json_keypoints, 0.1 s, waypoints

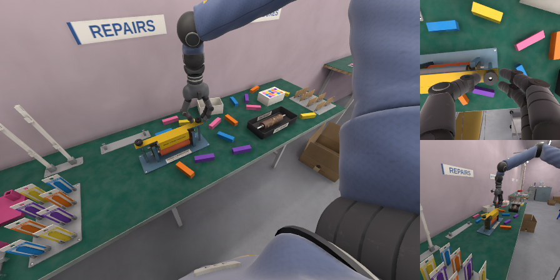R 712 -199 917, 0 0 -100, 2 -100 0, 37, tips 0 -31 177, 15 29 178, -15 29 178. Base. Camera 132 -35 1370, 66 -26 -71, -36 -93 0
{"arm": {"points": [712.0, -199.4, 1037.4, 711.3, -170.5, 917.5, 712.5, -227.7, 917.3], "thumb": [0.0, -30.9, 176.8], "index": [15.2, 28.8, 177.8], "middle": [-15.2, 28.9, 178.1]}, "base": [0.0, 0.0, 0.000]}

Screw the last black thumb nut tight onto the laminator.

{"arm": {"points": [712.6, -199.7, 1037.8, 704.6, -171.6, 918.0, 719.9, -226.7, 917.7], "thumb": [0.0, -31.4, 176.7], "index": [15.2, 28.9, 177.8], "middle": [-15.2, 28.3, 178.4]}, "base": [0.0, -0.1, -0.001]}
